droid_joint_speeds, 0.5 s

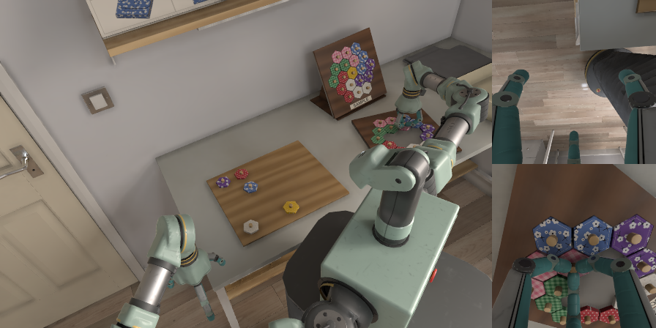R joints 72 99 -85 65 -111 96 -20, 222 -763 817, 0 0 -100, -73 68 0, 8, tips 0 -13 132, 10 5 132, -10 5 132. L joints 96 56 -75 127 -122 131 -64, 375 252 959, 0 0 -100, 0 -100 0, 142, tips 0 82 147, 71 -41 147, -71 -41 147. Torso joints 263. Base. Camera -57 435 1781, 51 -50 -70, -78 -61 -14

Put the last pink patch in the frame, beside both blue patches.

[0.00, 0.00, 0.00, 0.00, 0.00, 0.00, 0.00, 0.91, 0.000, -0.017, 0.006, 0.018, 0.010, 0.010, -0.017, 0.012, 0.011, 0.00, 0.00, 0.00, 0.00, 0.00, 0.00, 0.00, 0.00, 0.000, 0.000, 0.000, 0.000, 0.000, 0.000, 0.000, 0.000, 0.000, 0.000, 0.000, 0.000, 0.000]
